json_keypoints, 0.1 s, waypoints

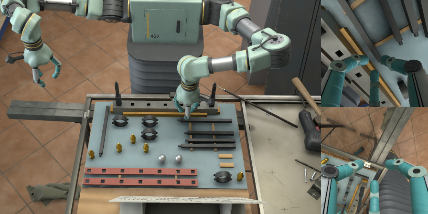R 376 -424 245, 0 0 -100, -99 10 0, 46, tips 0 -31 147, 27 16 147, -26 15 147. L 388 90 87, -1 -1 -100, 100 2 -1, 26, tips 0 21 146, 18 -10 147, -18 -10 146. Base. Camera 1276 20 1186, -64 -2 -77, -4 100 0
{"right": {"points": [376.2, -424.4, 365.4, 408.9, -427.5, 245.4, 343.4, -420.7, 245.5], "thumb": [0.0, -31.3, 146.7], "index": [26.8, 15.6, 146.8], "middle": [-26.5, 15.2, 146.6]}, "left": {"points": [388.6, 91.2, 207.0, 411.0, 91.0, 86.9, 365.0, 89.8, 87.1], "thumb": [0.0, 21.3, 146.5], "index": [18.2, -10.4, 146.6], "middle": [-18.2, -10.4, 146.2]}, "base": [0.0, 0.0, 0.000]}

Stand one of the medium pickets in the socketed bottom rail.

{"right": {"points": [376.8, -423.9, 364.8, 409.4, -427.0, 244.7, 343.8, -420.4, 244.9], "thumb": [0.0, -32.1, 146.8], "index": [26.5, 15.6, 146.9], "middle": [-26.5, 15.6, 146.9]}, "left": {"points": [388.3, 91.7, 182.0, 411.3, 90.9, 61.9, 364.7, 89.9, 62.0], "thumb": [0.0, 21.4, 146.5], "index": [18.5, -10.5, 146.7], "middle": [-18.7, -10.4, 146.2]}, "base": [0.8, -0.1, 0.000]}
